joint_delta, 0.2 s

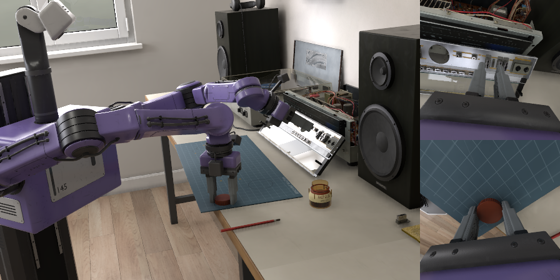R joints 116 -17 65 56 101 96 -67, 488 149 16, 0 0 -100, 98 20 0, 44. L joints 109 75 83 106 16 98 44, 592 483 124, 61 54 -58, 68 -74 3, 20. Torso joints 501. Camera 1104 -864 551, -51 81 -30, 86 51 -8

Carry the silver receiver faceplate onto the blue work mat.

R499499499499500500502490 L507480496479495543481500
